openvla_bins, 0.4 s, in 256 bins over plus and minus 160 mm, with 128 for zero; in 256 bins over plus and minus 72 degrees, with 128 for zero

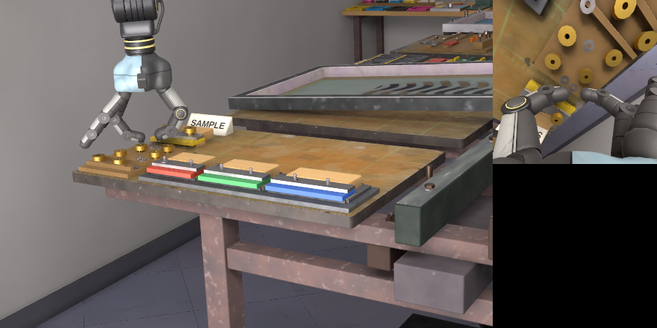R -194 -50 1654, 7 95 29, -100 9 -4, 18, tips 0 -22 158, 30 125 156, 0 19 161, -30 122 159. Base. Camera 431, -6 -96 -28

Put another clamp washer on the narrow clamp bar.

130 134 131 128 128 128 31 128 128 128 128 128 128 128 128 128 128 128 128 128 128 128
